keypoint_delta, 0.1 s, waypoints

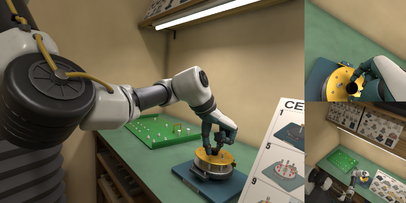R 193 227 473, 0 100 0, 95 0 32, 15, tips 9 26 125, 21 66 125, 7 45 70, -10 42 62, -21 41 55. Base. Camera 323, 1 19 98, 100 -4 0

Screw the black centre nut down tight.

R500500500510500504491500497t490508500i509493500m500500499r500500500l500500500
